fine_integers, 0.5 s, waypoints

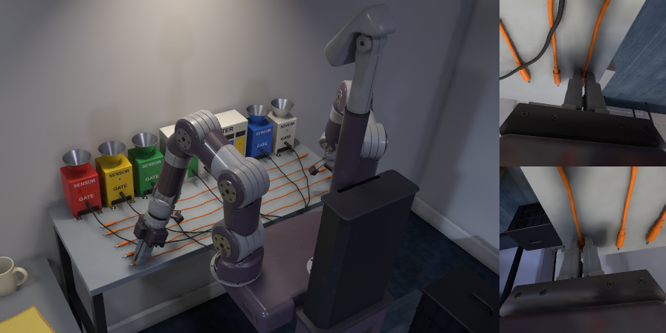R 324 -425 817, 0 -40 -92, 100 0 0, 9. L 321 339 817, -1 40 -92, -100 -1 0, 9. Base. Camera -717 739 1907, 67 -48 -57, -55 -83 7
32368,-42505,81659,19906,20011,-4177,942,32083,33935,81661,-20053,19875,4220,943,0,0,0

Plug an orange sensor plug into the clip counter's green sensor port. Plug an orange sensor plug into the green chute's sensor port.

32249,-39321,95089,17072,22596,-3204,0,31898,31571,95329,-17197,22470,3236,45,16,0,-1
